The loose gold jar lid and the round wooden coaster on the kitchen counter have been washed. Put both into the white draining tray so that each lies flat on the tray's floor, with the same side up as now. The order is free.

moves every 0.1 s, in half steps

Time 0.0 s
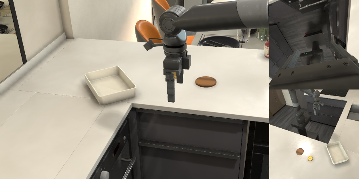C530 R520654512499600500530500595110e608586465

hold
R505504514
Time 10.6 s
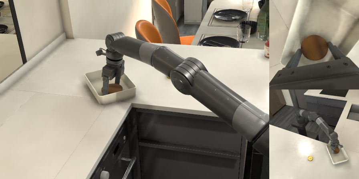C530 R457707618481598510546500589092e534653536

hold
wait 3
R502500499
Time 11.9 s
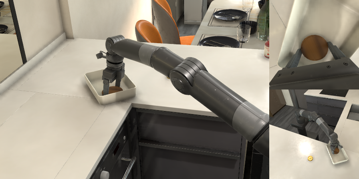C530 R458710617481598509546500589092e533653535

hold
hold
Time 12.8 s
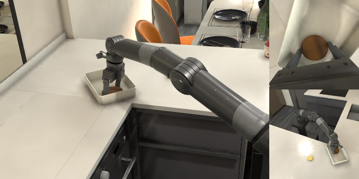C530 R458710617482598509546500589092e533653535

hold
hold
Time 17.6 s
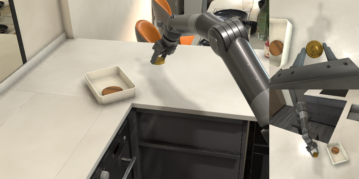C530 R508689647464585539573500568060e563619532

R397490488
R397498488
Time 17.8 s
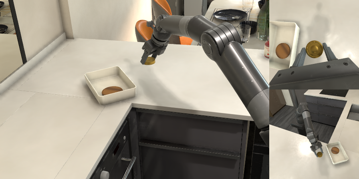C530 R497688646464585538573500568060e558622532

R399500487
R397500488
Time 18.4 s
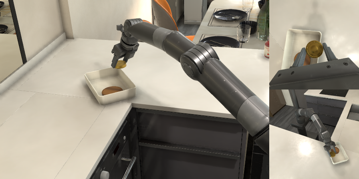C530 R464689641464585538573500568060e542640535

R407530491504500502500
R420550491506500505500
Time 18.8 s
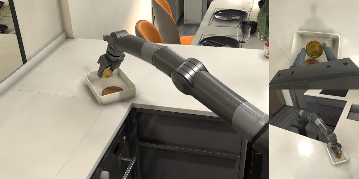C530 R450699640463583541573500568060e534654537

R496550501496500498500
R500532500
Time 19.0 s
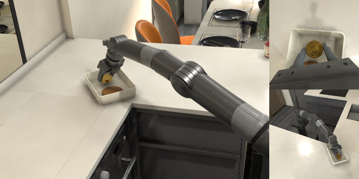C530 R450704640463584539573500568060e534658538

R502514499
R500504500
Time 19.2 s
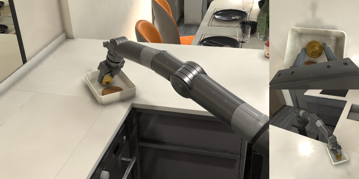C530 R450706640463584539573500568060e534658538

hold
hold
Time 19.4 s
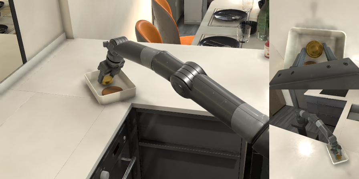C530 R450706640463584539573500568060e534658538

R500508500499500498500
R500516500499500498514
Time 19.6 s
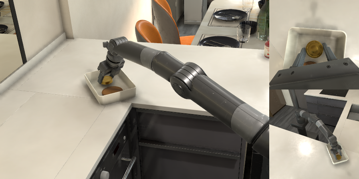C530 R450707640464585539573500568060e534659539

R500518500
hold
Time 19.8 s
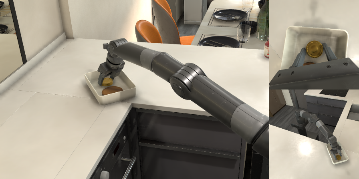C530 R450708640464585539573500568066e533660539

R502504499
hold
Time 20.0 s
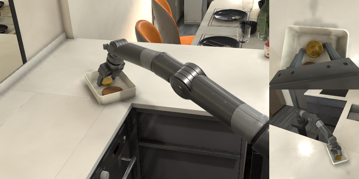C530 R450709640464585539573500568074e533659539

hold
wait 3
R500478500501500502500
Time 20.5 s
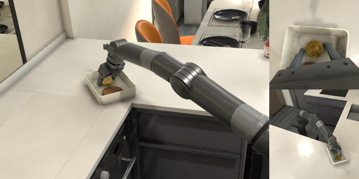C530 R450709640464585539573500568074e533659538

R500454500501500502536
R502430499504500502500
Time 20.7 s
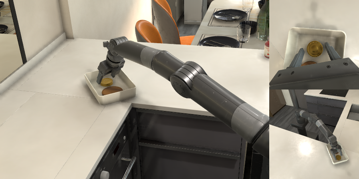C530 R450704640463584539573500568074e534658538

R504420495504500502500
R515410481500500500500
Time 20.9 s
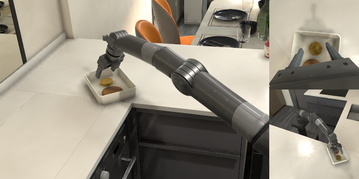C530 R450695639463583541573500568083e535654537

R528412468495500496500
R539416455e514404446
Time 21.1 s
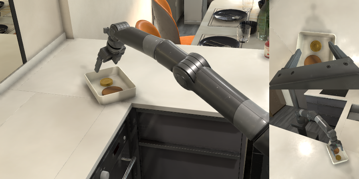C530 R453686636463584539573500568101e536647535

R544430449
R539446455
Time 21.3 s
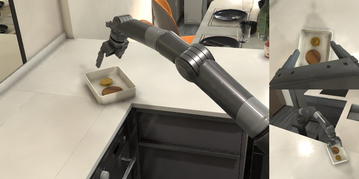C530 R456680632464585539573500568110e538635527

R528468471
R513486485
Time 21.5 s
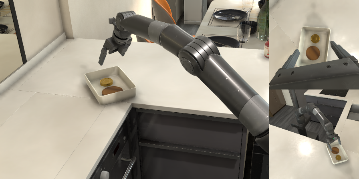C530 R461675627464585539573500568110e540629523

R505494496
hold
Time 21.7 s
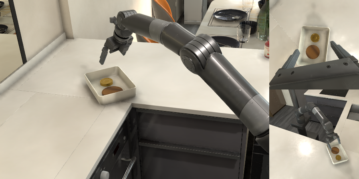C530 R461674627464585539573500568110e540628522

hold
R500500500
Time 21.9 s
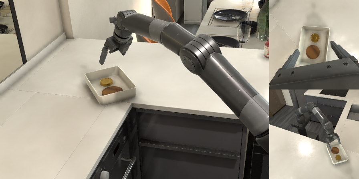C530 R461674627464585539573500568110e540628522

hold
hold
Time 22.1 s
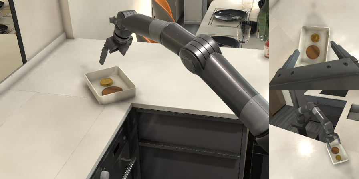C530 R461674627464585539573500568110e540628522

hold
hold
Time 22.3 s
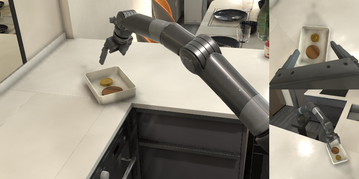C530 R461674627464585539573500568110e540628522

hold
hold
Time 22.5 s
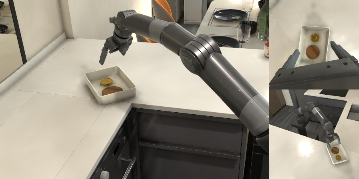C530 R461674627464585539573500568110e540628522

done
